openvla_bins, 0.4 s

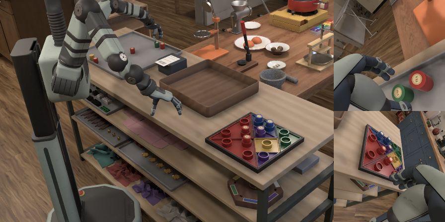R -5 3 1566, 9 84 53, 99 -13 5, 81, tips 13 -10 103, 18 89 104, 3 90 105, -11 90 102. L -55 -435 2540, 9 85 52, -46 50 -73, 49, tips 13 -8 105, 20 -70 105, 5 -70 105, -9 -34 55. Base. Camera 1039, -9 -84 -53

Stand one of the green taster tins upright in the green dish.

129 129 127 128 128 128 255 128 128 128 128 128 128 128 128 128 128 128 128 129 128 127 128 128 128 156 128 128 128 128 128 128 128 128 128 128 128 128 122 136 128
